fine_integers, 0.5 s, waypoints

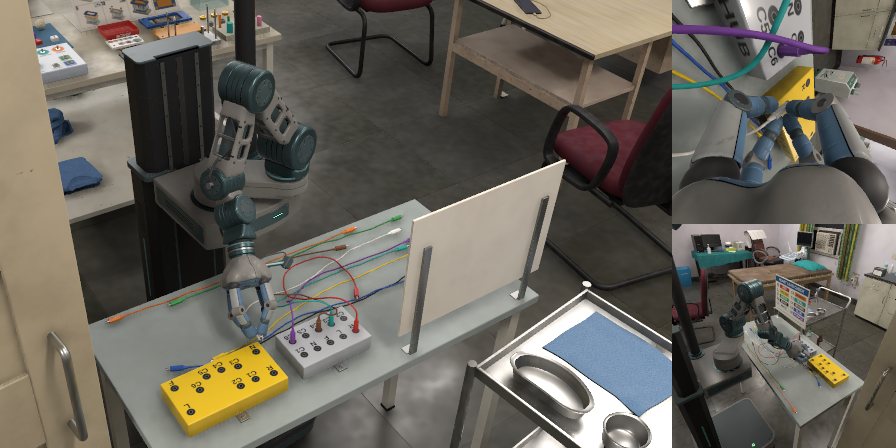R 481 -190 67, 71 -30 -64, 13 -83 54, 14, tips 0 -23 158, 16 0 157, 0 9 158, -13 0 158. Base. Camera 1520 -893 1289, -60 53 -60, 63 77 5
48071,-18975,6745,24414,4636,9681,1355,0,-2327,15768,1642,0,15676,0,929,15805,-1294,0,15782,0,0,0

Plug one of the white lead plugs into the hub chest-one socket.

47864,-18884,8137,24425,4644,9679,2,0,-1223,15320,324,0,15013,0,-649,14839,115,0,14928,-3,-3,-7
